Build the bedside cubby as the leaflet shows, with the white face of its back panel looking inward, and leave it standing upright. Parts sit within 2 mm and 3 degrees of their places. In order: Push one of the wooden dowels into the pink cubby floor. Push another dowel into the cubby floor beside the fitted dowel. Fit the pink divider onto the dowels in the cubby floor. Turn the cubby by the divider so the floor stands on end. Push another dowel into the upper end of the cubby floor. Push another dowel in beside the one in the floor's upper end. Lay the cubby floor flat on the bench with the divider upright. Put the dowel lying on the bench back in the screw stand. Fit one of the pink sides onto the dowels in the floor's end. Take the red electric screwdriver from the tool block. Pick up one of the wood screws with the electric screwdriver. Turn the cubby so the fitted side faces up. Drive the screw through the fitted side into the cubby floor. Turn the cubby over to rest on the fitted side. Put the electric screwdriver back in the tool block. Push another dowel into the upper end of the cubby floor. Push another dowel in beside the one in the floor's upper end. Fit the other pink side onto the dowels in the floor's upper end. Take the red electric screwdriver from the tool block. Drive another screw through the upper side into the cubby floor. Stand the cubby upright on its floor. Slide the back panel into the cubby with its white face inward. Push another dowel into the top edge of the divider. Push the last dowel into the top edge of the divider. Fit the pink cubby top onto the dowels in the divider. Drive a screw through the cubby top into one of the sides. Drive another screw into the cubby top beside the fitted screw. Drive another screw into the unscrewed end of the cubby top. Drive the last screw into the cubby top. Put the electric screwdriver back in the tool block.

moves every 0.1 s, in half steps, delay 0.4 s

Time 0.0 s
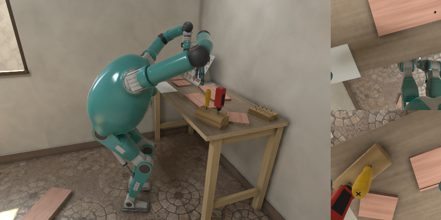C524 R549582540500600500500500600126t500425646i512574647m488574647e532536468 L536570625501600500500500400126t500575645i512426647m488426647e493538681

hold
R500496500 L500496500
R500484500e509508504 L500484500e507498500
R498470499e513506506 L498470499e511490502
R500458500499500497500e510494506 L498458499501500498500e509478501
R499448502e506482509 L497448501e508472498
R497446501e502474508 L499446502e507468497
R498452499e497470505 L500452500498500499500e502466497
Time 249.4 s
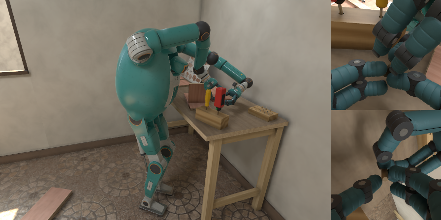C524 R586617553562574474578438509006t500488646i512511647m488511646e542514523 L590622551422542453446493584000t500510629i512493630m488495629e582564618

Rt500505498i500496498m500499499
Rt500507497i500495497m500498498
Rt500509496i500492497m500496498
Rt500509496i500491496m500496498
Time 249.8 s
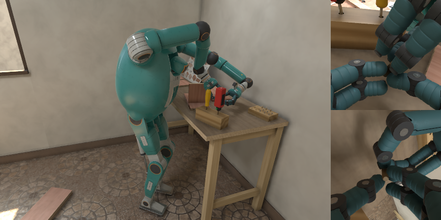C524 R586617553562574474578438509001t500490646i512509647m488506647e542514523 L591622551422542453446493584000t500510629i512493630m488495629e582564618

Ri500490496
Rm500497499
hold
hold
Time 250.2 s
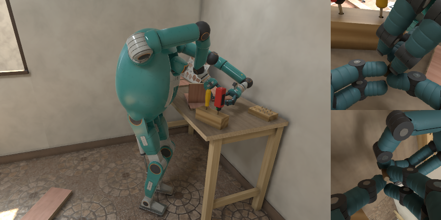C524 R586617553562574474578438509000t500493645i512509647m488504645e542514523 L590622551422542453446493584000t500510629i512493630m488495629e582564618

Lt500499500i500502499
Lt500499500i500501500
Lt500502500i500498500m500498500
Lt500503500i500497500m500497500
Lt500504500i500496500m500495500
Lt500508500i500491500m500490501
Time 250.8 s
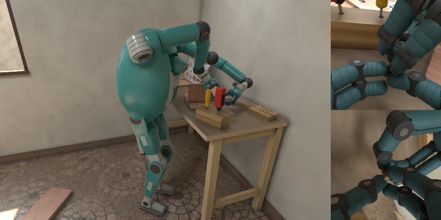C524 R586617553562574474578438509000t500493645i512509647m488502644e542514523 L591622551422542453446493584000t500510630i512493631m488495629e581564618

Li500492500m500490501
hold
Li500497500
hold
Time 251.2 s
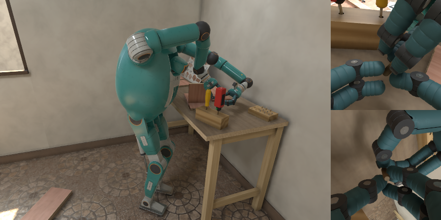C524 R586617553562574474578438509000t500493645i512509647m488502644e542514523 L591622551422542453446493584008t500514630i512488631m488490630e581564618

hold
hold
hold
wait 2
Ri500489495
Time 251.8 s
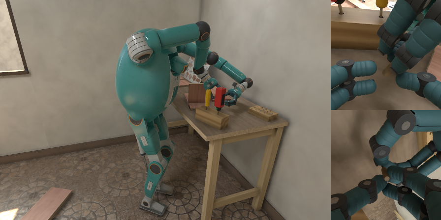C524 R586617553562574474578438509000t500493645i512509647m488502644e542514523 L590622551422542453446493584020t500519630i512482631m488482630e582564618

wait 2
R487484505
R474470511e489470510 L503498501
R469464513 L519490510
R469466513 L535482521
R476472511 L543478525
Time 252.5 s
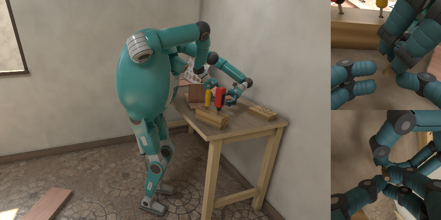C524 R585615554562574474578438509000t500493645i512509647m488502644e541513523 L591622551422542453446493584020t500519630i512482631m488482630e582564618

R482478509 L543476525
R489486504 L535478521
L529482517
L516492509
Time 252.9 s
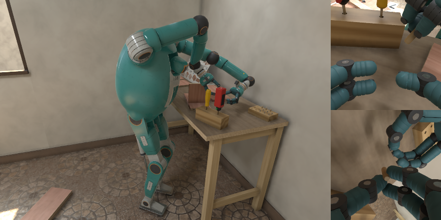C524 R579608556562574474578438509000t500493645i512509647m488502644e539506524 L597618555422542453446493584020t500519630i512482631m488482630e582563615

L505498502
hold
hold
hold
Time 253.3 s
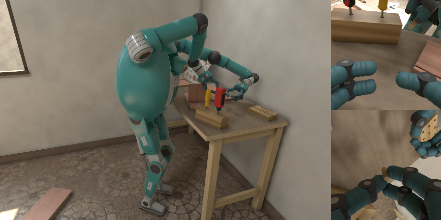C524 R577606557562574474578438509000t500493645i512509647m488502644e539505524 L603615559422542453446493584020t500519630i512482631m488482630e583562609

Lt500506506i500493506m500493506
Lt500523516i500476515m500476515
Lt500540517i500457517m500457517
Lt500545509i500453509m500453509
Lt500534501
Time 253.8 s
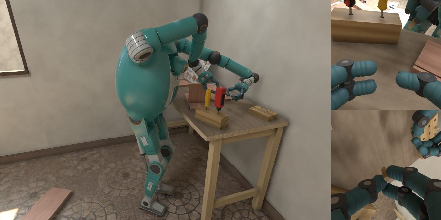C524 R577606557562574474578438509000t500493645i512509647m488502644e539505524 L603615559422542453446493584022t500521631i512481632m488481632e583562609

Li500484498m500484498
Lt500507498
Li500498499
R503498497
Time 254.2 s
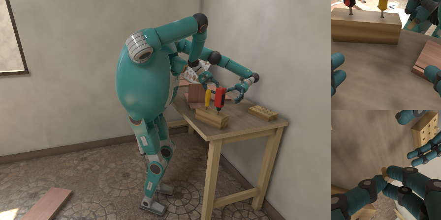C524 R577606557562574474578438509000t500493645i512509647m488502644e539505524 L603615559422542453446493584124t500571647i512430648m488430648e583562609

R518486485
R536474470
R547466458e503472461
R550462455e502470457 L497498499
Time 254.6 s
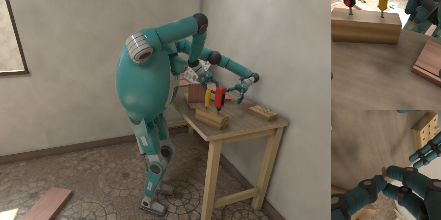C524 R577606557562574474578438509000t500493645i512509647m488502644e539505524 L603615559422542453446493584126t500574646i512427647m488426647e583562609

R545464460e500474460 L484488502501500497500
R539472467 L470476504
R531476474 L467470508
R524482479 L470474506499500503500
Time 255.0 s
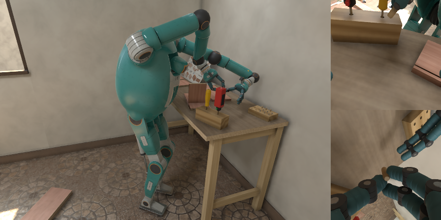C524 R588598548562574474578438509000t500493645i512509647m488502644e539499516 L602614558422542453446493584126t500575645i512426646m488426647e583561609

R514488486 L484482502
hold
hold
hold
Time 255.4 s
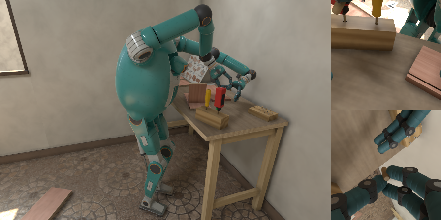C524 R595594542562574474578438509000t500493645i512509647m488502644e540496509 L596609560422542453446493584126t500575645i512426646m488426647e583556624

Rt500506497i500488495
L500500500 B501500506
B502500518
B503500533
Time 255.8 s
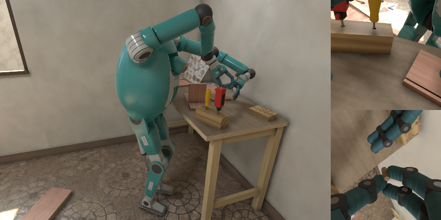C524 R595593542562574473578438509000t500493645i512509647m488502644e540496508 L596608560422542453446493584126t500575645i512426646m488426647e583556625

B505500546
B506500557
R502500500 L500500500 B507500565
B508499570
